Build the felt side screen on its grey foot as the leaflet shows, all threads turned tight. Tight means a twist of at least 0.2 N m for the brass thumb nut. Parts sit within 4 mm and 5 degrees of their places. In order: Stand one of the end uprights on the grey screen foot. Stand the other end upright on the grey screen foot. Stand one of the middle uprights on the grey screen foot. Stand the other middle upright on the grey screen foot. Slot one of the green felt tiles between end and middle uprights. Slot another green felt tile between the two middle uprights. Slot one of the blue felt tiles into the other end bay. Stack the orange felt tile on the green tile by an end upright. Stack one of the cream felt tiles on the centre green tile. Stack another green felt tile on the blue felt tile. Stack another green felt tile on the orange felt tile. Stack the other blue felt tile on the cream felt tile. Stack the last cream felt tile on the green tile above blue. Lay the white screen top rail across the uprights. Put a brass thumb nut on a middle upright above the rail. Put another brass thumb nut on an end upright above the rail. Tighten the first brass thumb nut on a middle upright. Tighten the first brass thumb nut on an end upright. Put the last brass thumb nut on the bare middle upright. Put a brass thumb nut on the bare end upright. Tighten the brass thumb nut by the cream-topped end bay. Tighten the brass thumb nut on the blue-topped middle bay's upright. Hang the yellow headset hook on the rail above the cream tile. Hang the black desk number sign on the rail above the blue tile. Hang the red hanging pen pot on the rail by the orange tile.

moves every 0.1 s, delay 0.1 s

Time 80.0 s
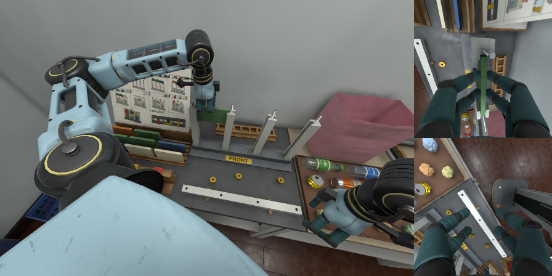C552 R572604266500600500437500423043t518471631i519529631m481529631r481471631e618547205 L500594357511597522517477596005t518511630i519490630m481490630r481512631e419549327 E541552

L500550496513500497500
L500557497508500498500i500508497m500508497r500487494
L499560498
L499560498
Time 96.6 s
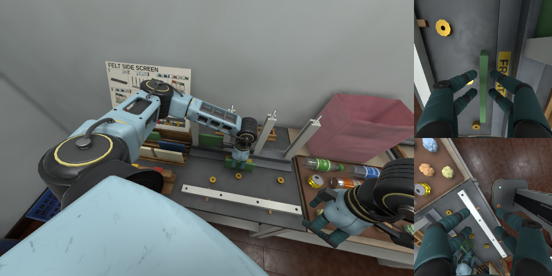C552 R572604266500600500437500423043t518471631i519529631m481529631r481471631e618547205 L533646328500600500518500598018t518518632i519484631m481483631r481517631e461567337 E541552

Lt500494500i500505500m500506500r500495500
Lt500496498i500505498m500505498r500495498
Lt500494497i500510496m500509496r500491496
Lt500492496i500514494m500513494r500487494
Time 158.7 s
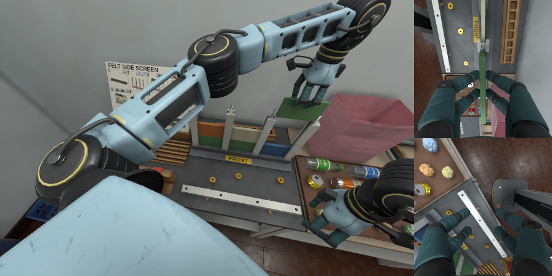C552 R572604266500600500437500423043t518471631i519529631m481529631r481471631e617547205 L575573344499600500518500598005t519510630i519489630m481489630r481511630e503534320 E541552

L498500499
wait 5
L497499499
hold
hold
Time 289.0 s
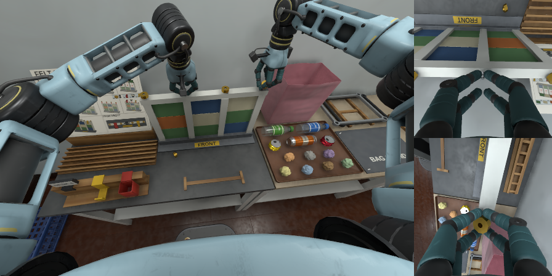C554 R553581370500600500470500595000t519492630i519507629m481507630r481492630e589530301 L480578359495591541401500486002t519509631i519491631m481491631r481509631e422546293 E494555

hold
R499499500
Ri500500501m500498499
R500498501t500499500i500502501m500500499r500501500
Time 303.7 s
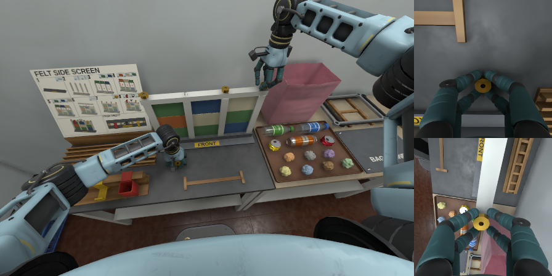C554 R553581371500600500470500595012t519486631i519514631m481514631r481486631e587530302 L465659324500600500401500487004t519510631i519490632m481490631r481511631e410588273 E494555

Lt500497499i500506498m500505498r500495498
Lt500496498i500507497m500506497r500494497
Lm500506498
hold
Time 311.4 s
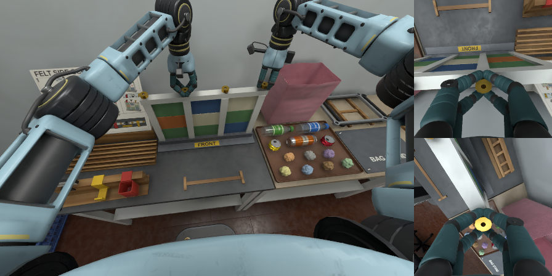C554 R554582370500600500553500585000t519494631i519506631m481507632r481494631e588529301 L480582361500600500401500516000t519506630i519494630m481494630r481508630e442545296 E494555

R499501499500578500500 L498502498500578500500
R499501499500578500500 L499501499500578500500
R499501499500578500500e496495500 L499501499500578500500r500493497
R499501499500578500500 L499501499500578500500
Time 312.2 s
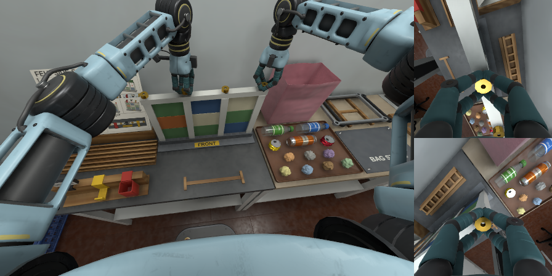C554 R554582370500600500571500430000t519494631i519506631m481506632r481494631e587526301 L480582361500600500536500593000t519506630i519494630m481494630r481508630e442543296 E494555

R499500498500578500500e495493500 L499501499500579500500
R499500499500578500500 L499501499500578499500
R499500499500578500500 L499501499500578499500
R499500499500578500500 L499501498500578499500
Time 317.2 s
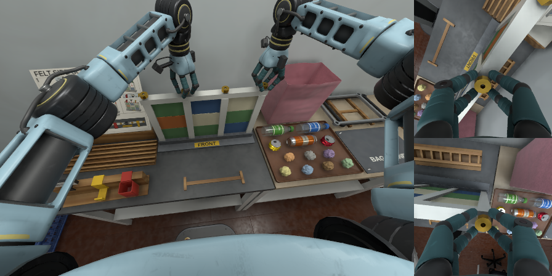C554 R553582370500600500589500546017t519483631i519517631m481516631r481483631e588531301 L480582361500600500421500561017t519517631i519484631m481483631r481517631e442545295 E494555

R499499498500422500500 L499500497500422500500
R499499498500423500500 L499500497500422500500
R499500498500423500500 L499500498500422500500
R499499499500436500500t500504500i500495500m500495500r500504500 L499499498500435500500t500495500i500506500m500505500r500496501
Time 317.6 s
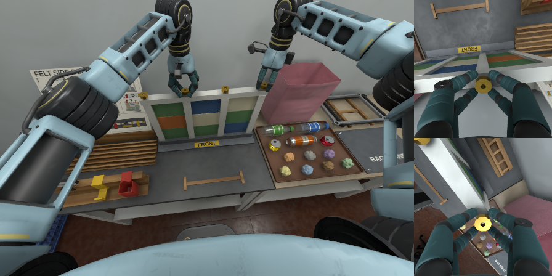C554 R553582370500600500520500598017t519483631i519517631m481516631r481483631e589532301 L480582361500600500403500477017t519517631i519484631m481483631r481517631e442546296 E494555

R499499499501459500500 L499499498500459500500
Rt500504500r500504500 Lt500494500m500505500r500496500
Rt500504500i500495500m500495500r500504500 Lt500494500i500506500m500506500r500494500
Rt500504500i500495500m500495500r500504500 Lt500494500i500506500m500505500r500494500
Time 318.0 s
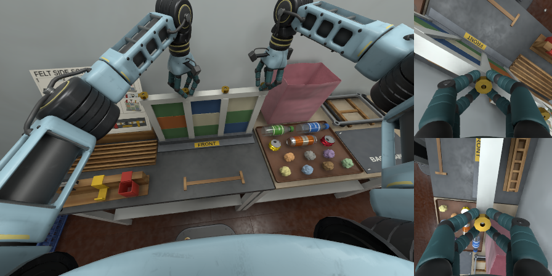C554 R553582370499600500474499597009t519487631i519512631m481512631r481487631e589533301 L480582361500600500424500435006t519511631i519489631m481488631r481513631e443546295 E494555

Rt500505500i500495500r500504500 Lt500494500i500506500m500505500r500494500
Rt500505500i500495500m500495500r500505500 Lt500500499m500506500r500494500
Rt500505500i500495500m500494500r500502500 Lt500497498i500505498m500504498r500495498
Rt500501499i500497499m500497498r500502499 Lt500493496i500510494m500510495r500490495
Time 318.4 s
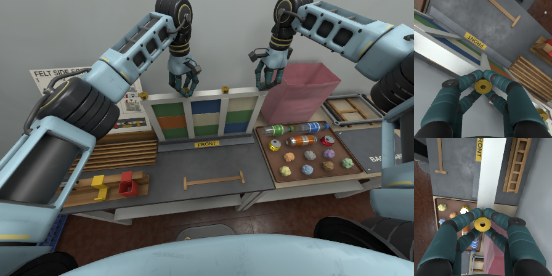C554 R553582370499600501473499596000t519492631i519508631m481509632r481490631e589533302 L480582361500600500424500435000t519508632i519493632m481492632r481509632e443546296 E494555

Rt500504497i500492496m500491495r500508496 Lt500491496i500512494m500511494r500489494
Rt500508495i500487492m500487492r500514493 Lm500510495
Ri500487493 Li500511495r500490495
R499499498500513500500m500488495 L499499498500513500500
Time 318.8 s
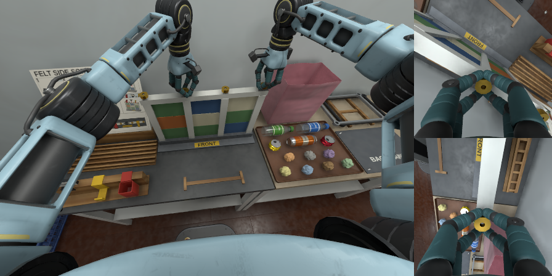C554 R553582370499600500473499596000t519494630i519506630m481505630r481492630e589533301 L480582360500600500424500435000t519507631i519494631m481494630r481506631e443546295 E494555

R499498498500537500500m500489495 L499499498500536500500
R499498498500558500500e495495502 L499499498500558500500
R499498498500571500500t499504499i500491496m500492496r500509496 L498499497501571499500
R499498498500575500500t499505498i500490495m500490495r500510495 L498498497501576499500t499492497i500512494m500508496r500490495
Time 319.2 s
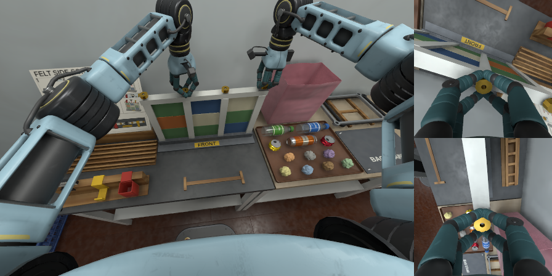C554 R553582370500600500516500599000t519496629i519504629m481504629r481494629e588532301 L480582360500600500404500472000t519506630i519494631m481496629r481505630e442545295 E494555

R499498498500577500500t499506497i500488494m500489494r500512494 L498499497500578500500t499491496i500514493m500510495r500489494
R499498498500577500500t499507497m500488494r500513494 L498499498500578500500t499490496i500516492m500511494r500487494
R499498497500578500500 L499498498500578500500r500487493
R498498498500578500500e495495501 L499498498501578500500t499492496m500511494
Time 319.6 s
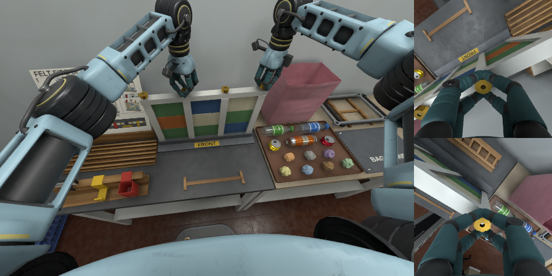C554 R554582370500600500586500551000t519496629i519503629m481504629r481495629e588531301 L479582360500600500418500557000t519504630i519495631m481497629r481504630e442544295 E494555

R498498498500578500500 L499498498501578500500t499492496
R499498498500578500500 L499498497501578500500
R499498498500578500500 L499498497500578500500
R499498498500577500500 L499498497500578500500
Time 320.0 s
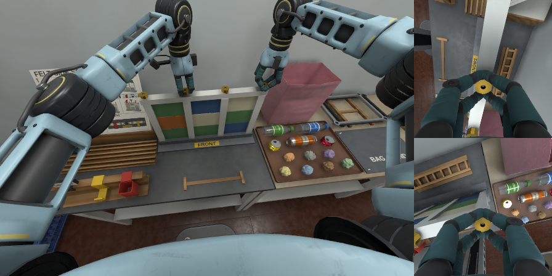C554 R554582370500600500594500465000t519496629i519503630m481504629r481495630e588530301 L480583360500600500492500600000t520503630i519495631m481497629r481504630e441543295 E494555

R499498498500577500500 L499498498500578500500
R499498498500577500500e495494500 L499498498500579500500
R499498498500578500500 L499498497500579499500
R499498498500578500500 L499498497500578499500
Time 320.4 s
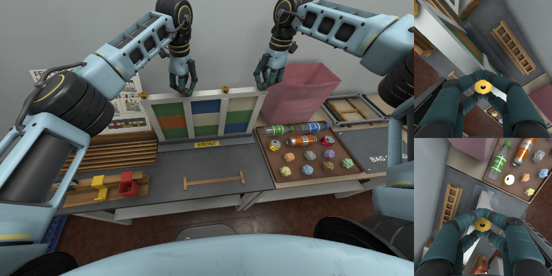C554 R554583370500600500533500406000t519496629i519503630m481504629r481495630e588528300 L480583360500600500573501568000t520503630i519495631m481497629r481504629e441543295 E494555

R499498498500578500500 L499498497500578499500
R499498497500578500500 L499498497501578500500
R499498497500578500500 L499498497501578500500e503502501
R499498497500577500500e493494501 L499498497501578500500
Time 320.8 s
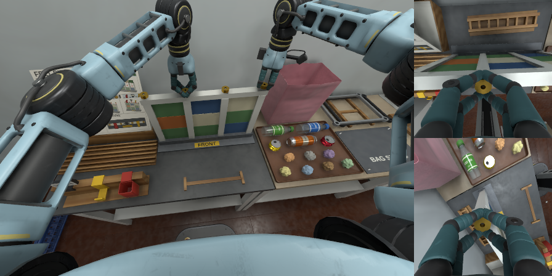C554 R554583370500600500447500415000t519496629i519503630m481504629r481495630e587527300 L480583360500600500599500486000t520503630i519495631m481497629r481504630e441542295 E494555

R499498498500577500500 L499498497500578500500
R500497498500578500500 L499498498500578500500
R500497498500578500500 L499498498500578500500
R500498498500578500500 L499498497500578500500
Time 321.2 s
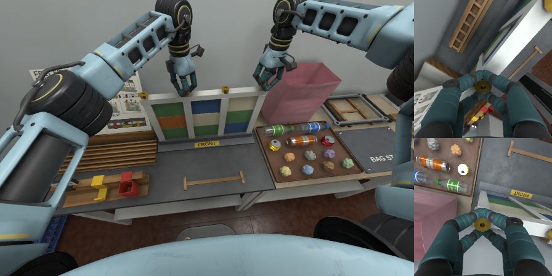C554 R553582370500600500401500487000t519496629i519503630m481504629r481495630e586524300 L480582360500600500552500414000t520503630i519495631m481497629r481504630e441542295 E494555

R499498498500577500500 L499497497500578500500
R499497497500564500500e494494500 L499497497500565500500
R499497497501541500500 L499498497500542500500
hold
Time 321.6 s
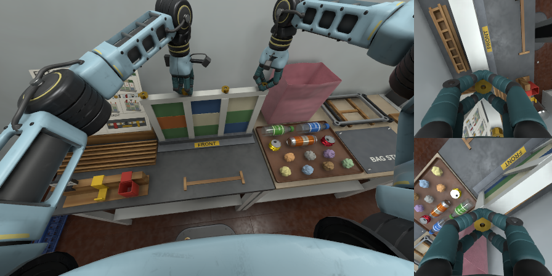C554 R553583370500600500422500563000t519496629i519503630m481504629r481495630e585522299 L480583360500600500473500404000t520503630i519495631m481497629r481504630e441542295 E494555

Rt499505498i500490495m500490495r500510495 Lt499493497i500513494m500509496r500490495
Lt499495498i500510495m500507497r500492496
hold
Rt499504498i500492496m500492496r500508496 Li500511495
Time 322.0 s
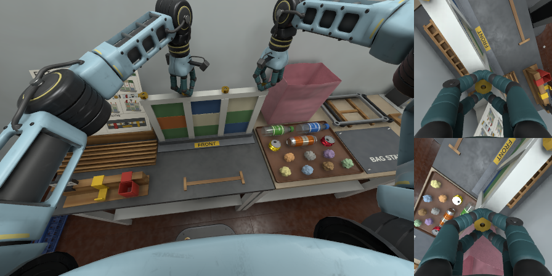C554 R553583370500600500429500571000t519496629i519504630m481504630r481495630e585522299 L480583360500600500463500407000t520504630i519495631m481497630r481505630e441542295 E494555

R499498498500500500500
Rt499500500i500497498m500497498r500504498 Lt499499499i500506497m500502498r500496498
Rt499493501i500506500m500506500r500495500 Lt499507500i500496499m500493500r500505500
Rt499489501i500512501m500512501r500490501 Lt499512501i500489500m500487501r500511501
Rt499488501i500513501m500512501r500489501 Lt499512501i500488500m500487502r500512501
Rt500490501i500512501m500512501r500490501 Lt499510501i500489501m500488502r500511501
Rt500496501i500506501m500505501 Lt500504501i500495501m500495501r500505501
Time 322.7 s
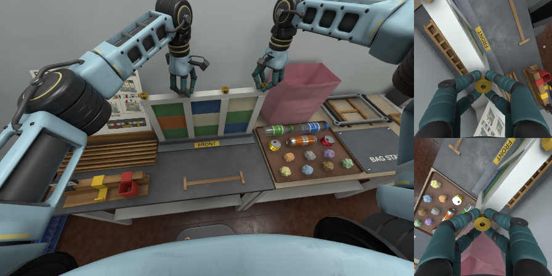C554 R553582370500600500429500571013t518485631i519514631m481514630r481486631e585522300 L480582360500600500463500407013t519515631i519486631m481486631r481514631e441542295 E494555

Rt500500501i500501500m500501500r500498500 Lt500501500i500499500r500501500
R499499499500496500500t500502500i500499500m500499500r500501500 L499499499500496500500t500499500
R500499498500475500500m500499500 L499499498500475500500m500501500
R500499498500452500500 L499499498500451500500
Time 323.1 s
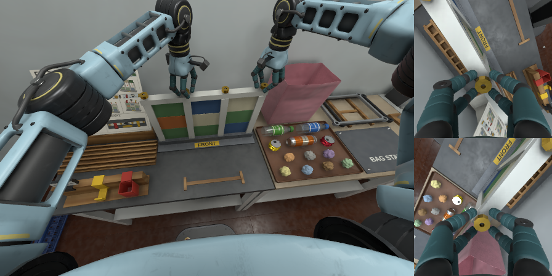C554 R553582370500600500427500568018t518483631i519517631m481517631r481483631e585522300 L480582361500600500465500406018t518517631i519483631m481483631r481517631e441542295 E494555

R500499498500434500500 L499500497500434500500
R499499498500426500500 L499500498500426500500
R499499499500423500500 L498500498500423500500
R499500498500423500500 L498499498500422500500
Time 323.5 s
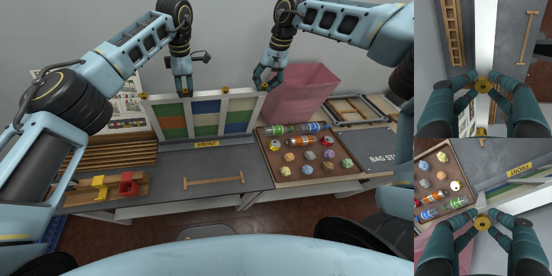C554 R554582370500600500400500503017t518484631i519517631m481517631r481484631e586525300 L480582361500600500536500407018t518517631i519483631m481484631r481517631e441542295 E494555

R499499498501423500500e499505503 L498499498501422500500
R499500498501423500500 L499499498501422500500
R499499499501422500500 L499500498500422500500
R499499498501422499500 L499500498500422500500
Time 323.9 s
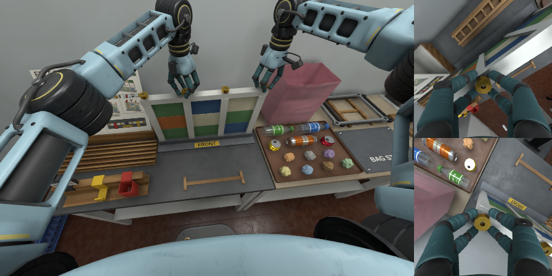C554 R554582370499600500434500425017t518484631i519517631m481517631r481484631e587526300 L480582361500600500595500470018t518517631i519483631m481484631r481517631e441542295 E494555

R499499498501422499500 L499500498500422500500e503505499
R499499498500422499500 L499499498500422500500
R499499498500422500500 L499499497500422500500
R499499499500423500500 L499500497500422500500
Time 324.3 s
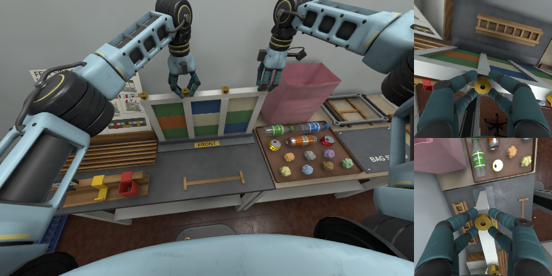C554 R554582370500600500518500402017t518484631i519517631m481517631r481484631e588528301 L480582361500600500583500555018t518517631i519483631m481484631r481517631e442543295 E494555

R499500498500423500500 L499500498500423500500
R499500499501422500500e498503502 L499500498500423500500
R499499498501422500500 L499499498500422500500
R499499498501422500500 L498499498500422500500
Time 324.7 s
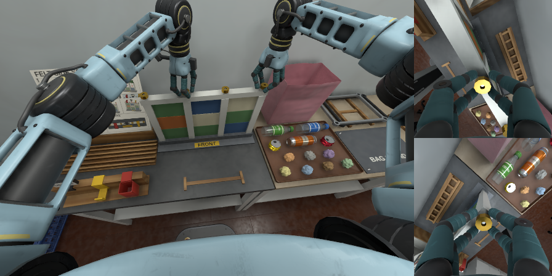C554 R553583370500600500588500452017t518484631i519517631m481517631r481484631e588530301 L480583361500600500510500600018t518517631i519483631m481484631r481517631e442544295 E494555

R499499498500423500500 L498499498500422500500
R499499499500422500500 L499500497500422500500
R499499499500422500500 L499500497500422500500
R499499499501422500500 L499500498500422500500
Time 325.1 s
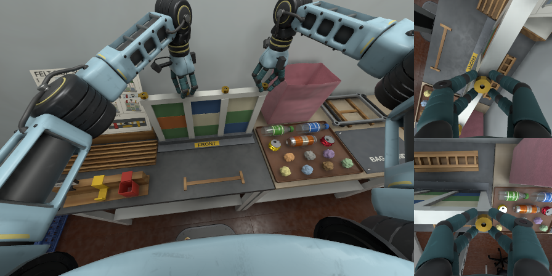C554 R553582370500600500593500538017t518484631i519517631m481517631r481484631e588532301 L480583361500600500429500570018t518517631i519483631m481484631r481517631e441544295 E494555

R499499498501423500500 L498499498500422500500
R499499498501423500500e498502501 L499499498500422500500e505504501
R499499498500422499500 L499499498500422500500
R499499498500426499500t500505500i500495500m500495500r500505500 L499500498500426499500t500494500i500505500m500505500r500495500
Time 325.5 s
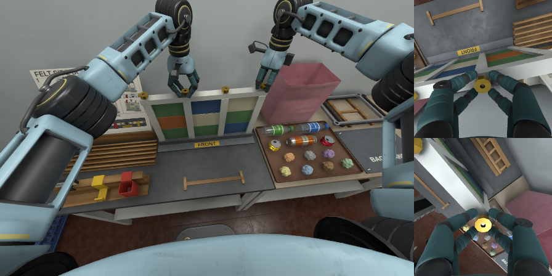C554 R553582370499600500530500596017t518484631i519517631m481517631r481484631e589532301 L480582361500600500401500488018t518517631i519483631m481484631r481517631e442545296 E494555

R499499499500447499500 L499500498500447500500
R499500498500471500500t500505500r500505500 L499500498500471500500t500494500m500505500
Rt500505500i500495500m500495500r500505500 Lt500494500i500505500m500505500r500495500
R499499498t500505500i500495500m500495500r500505500 Lt500494500i500505500m500505500r500495500
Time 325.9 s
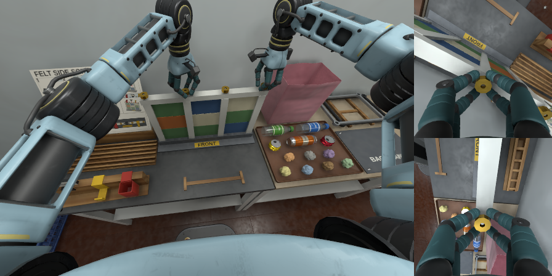C554 R553582370500600500473500596008t518489631i519512631m481513631r481488631e589533301 L480582361500600500423500437008t518511631i519487631m481488631r481513631e443546296 E494555

Rt500505500i500495500m500500501r500505500 Lt500500499i500505500m500505500r500495500
Rt500505500i500495500m500501500r500500499 Lt500501499i500499500m500503500r500501500
Ri500497500r500499499 Lt500494497i500506497m500506497r500494497
Rt500504498i500494498m500491497r500508497 Lt500489496i500511494m500511494r500489494
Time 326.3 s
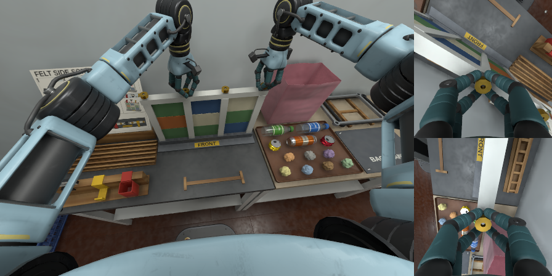C554 R553582370500600500472500596000t519493632i519508631m481513632r481490632e589533302 L480582361500600500423500436004t518510631i519490631m481491632r481511632e443546296 E494555

Rt500506496i500490495m500486495r500513495 Li500511495r500488495
R499499498500504500500t500506496i500489494m500486494r500514495 L498499498500504500500t500493497
R499499498500524500500 L499498497500525500500m500509496
R499499498500548500500m500491496 L499498497500548500500t500494498
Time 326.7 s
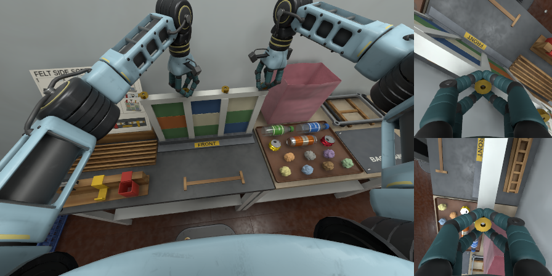C554 R553582370500600500475500597000t519495630i519507631m481507630r481493630e589533301 L480583361500600500421500438000t519506630i519493630m481494630r481507629e443546295 E494555

R499499498500566500500t500507497i500489495m500490496r500511495 L499498497500566499500i500509496r500492496
R499498498500574500500m500489495r500511494e496496501 L499498498500574499500t499493497i500511495m500510495r500490495
R499498498500577500500t500509496i500487494m500487494r500513494 L499499498500577500500t499492496i500513494m500512494r500488494
R499498498500578500500i500486493m500486493r500514493 L498499498501578500500t499491496i500514494m500512494r500489495
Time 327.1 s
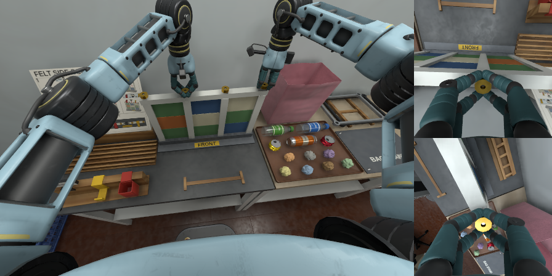C554 R553582370500600500545500589000t519495630i519506630m481507630r481494630e588532301 L480583360500600499400500505000t519504630i519494629m481496629r481505629e442545295 E494555

R499498498500578500500 L499498497501578500500r500489495
R499498498500578500500t500509496e496495500 L498498497500578500500
R499498498500578500500 L498498497500578500500
R499498498500577499500 L499498497500578500500
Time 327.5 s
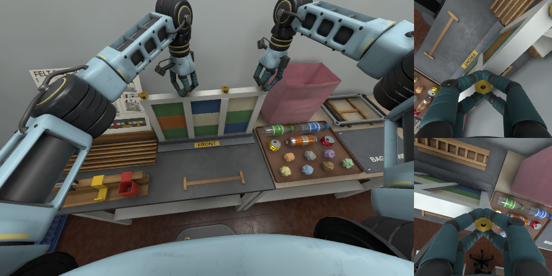C554 R553582370499600500598501521000t519495630i519506630m481505629r481496630e588530301 L480583360500600500441500581000t519503629i519494629m481497629r481505629e442544295 E494555

R499498498500577500500 L499498497500578500500
R499498498500578500500 L498498498500578500500
R499498498500578500500 L498498498500578499500
R499498497500578500500e495494501 L499498498500578499500
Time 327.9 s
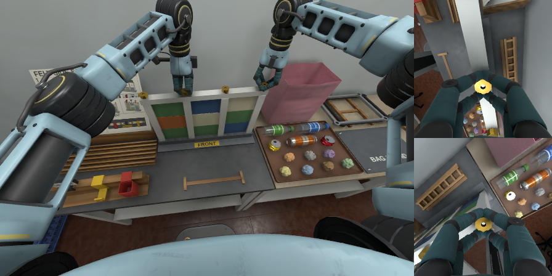C554 R553582370500600500578500437000t519496630i519505630m481505629r481496630e588529300 L480583360500600500526501596000t519503629i519494630m481497629r481505629e442543295 E494555

R499498497500578500500t499507496 L499498497500578499500
R499498497500578500500r500513493 L499498497501578500500
R499497498500578500500i500488494 L499498497501578500500
R499497498500578500500t499507497 L499498497501578500500
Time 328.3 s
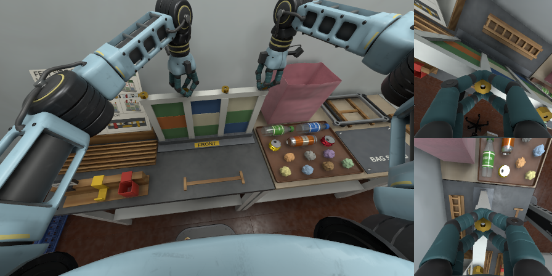C554 R554583370500600500500500400000t520498629i519504629m481504629r481496630e588527300 L480583360500600500592500540000t519503629i519494630m481497629r481505629e441542295 E494555

R499497498500578500500 L499498497500578499500
R499497498500578500500e493494501 L499498497500578500500
R499497498500577500500 L499498497500578500500
R499497498500577500500 L499498497500578500500
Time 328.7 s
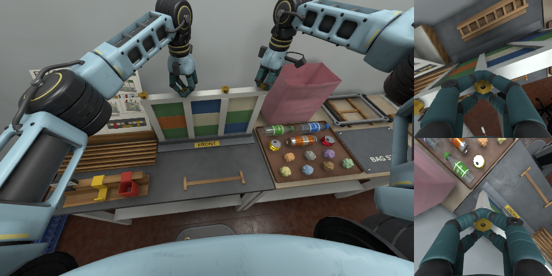C554 R554583370500600500423500437000t519498629i519504630m481505629r481496630e587526300 L480583360500600500589500454000t519503629i519494630m481497629r481505629e441542295 E494555

R499497497500578501500 L499498497500578500500
R499497497500578501500 L499498497500578500500
R499497497500578500500e492493501 L499498497500578500500
R499497498500574500500 L499498497500574500500
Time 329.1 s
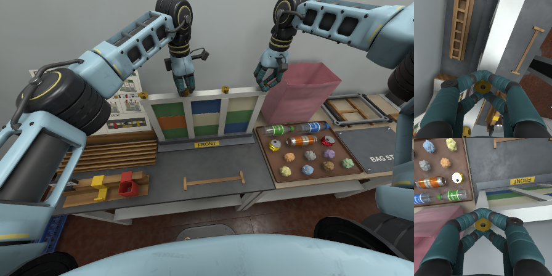C554 R554583370500600500402500520000t520498629i519504630m481504629r481496630e586524299 L480583360500600500520500402000t519503629i519495630m481497629r481505629e440541295 E494555

R499497498500553500500 L499498497500553500500
R499497498500529500500 L499498497500530500500
hold
Rt499504498i500492496m500492497r500508496 Lt499496498i500508496m500507497r500493497
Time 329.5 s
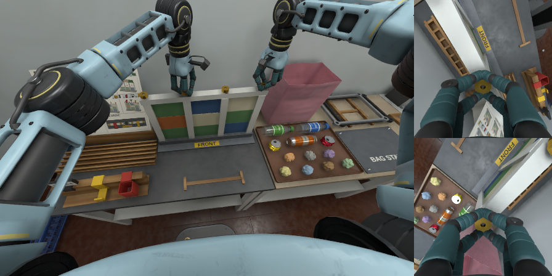C554 R553583370500600500428500569000t520498629i519504630m481504629r481496630e585522299 L480583360500600500464500407000t519503629i519495630m481497629r481505629e440541295 E494555

hold
hold
Rt499503499i500494497m500494497r500507497 Lt499497498i500507497m500506497r500494497
Rt499496500i500501499m500501499r500499499 L499498497t499504500i500500499m500498499r500501499
Rt499489501i500510501m500509501r500491501 Lt499511501i500492501m500490501r500509501
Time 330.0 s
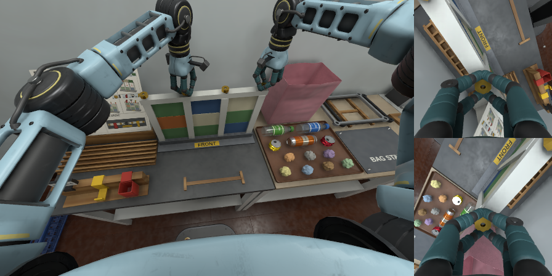C554 R553583370500600500429500570000t519497630i519504630m481505630r481496630e585522299 L480583360500600500463500407000t519503630i519494630m481496630r481505629e441541295 E494555

Rt499487501i500512501m500511501r500488501 Lt499513501i500489501m500487501r500511501
Rt499488501i500513501m500512501r500488501 Lt499512502i500489502m500487502r500511502
Ri500509501m500508501r500490501 Lt500507501m500491501
Rt500498500i500503500m500503500r500497500 Lt500502501i500497501m500497501r500503501
